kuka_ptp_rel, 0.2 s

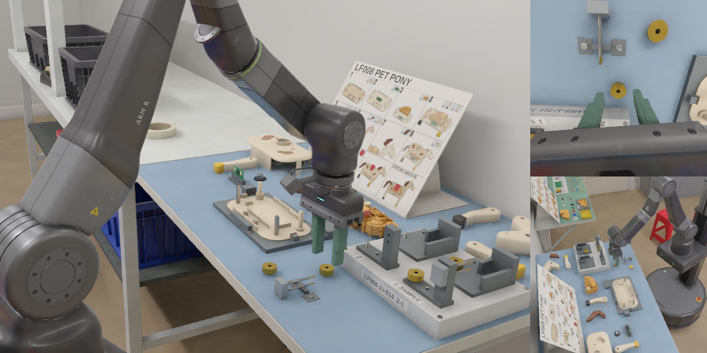R joints 9 39 90 0 51 6, 526 -139 46, 0 0 -100, 26 97 0, 42. Torso joints 368. Base. Camera -289 -642 545, 73 58 -36, 63 -77 3

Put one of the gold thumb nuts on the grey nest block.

PTP_REL {A1 0.12, A2 1.48, A3 0.34, A4 -0.01, A5 -1.81, A6 -0.10}
